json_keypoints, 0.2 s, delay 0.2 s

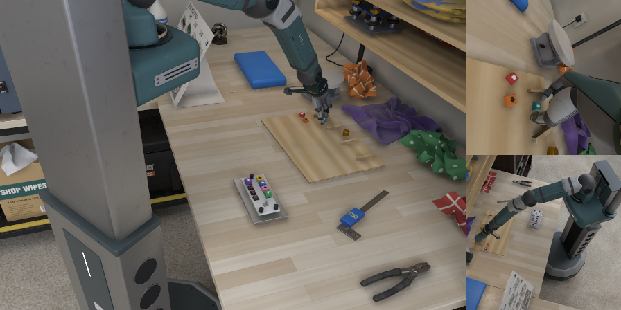R 740 -113 26, 5 -27 -96, 98 19 0, 19, tips 15 23 125, 16 70 126, 6 43 74. Base. Camera -430 -616 761, 64 49 -59, 62 -79 2
{"arm": {"points": [734.3, -80.5, 141.5, 721.1, -116.5, 26.2, 759.3, -109.3, 26.1], "thumb": [15.3, 23.1, 124.8], "index": [15.6, 70.4, 125.9], "middle": [6.2, 43.4, 74.1]}, "base": [0.0, 0.0, 0.000]}

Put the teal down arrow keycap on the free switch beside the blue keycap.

{"arm": {"points": [735.3, -81.5, 140.6, 721.7, -115.6, 24.8, 758.4, -109.3, 24.7], "thumb": [15.3, 26.1, 124.8], "index": [15.6, 66.7, 125.9], "middle": [6.6, 43.6, 73.7]}}
